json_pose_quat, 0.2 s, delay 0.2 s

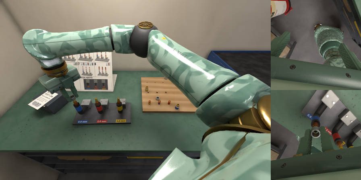R 563 -52 174, 0 0 -100, 25 -97 0, 20. L 383 290 298, 0 0 -100, 0 -100 0, 110. Base. Head -40 44. Camera 156 -53 512, 55 -46 -69, -64 -77 0
{"right": {"position": [0.563, -0.052, 0.174], "rotation": [0.002, -0.992, -0.128, 0.001], "gripper": 0.020}, "left": {"position": [0.383, 0.290, 0.298], "rotation": [0.001, 1.000, 0.001, 0.000], "gripper": 0.110}, "base": [0.000, 0.000, 0.000], "head": [-0.698, 0.766]}

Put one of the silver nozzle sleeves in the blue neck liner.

{"right": {"position": [0.562, -0.053, 0.158], "gripper": 0.000}}
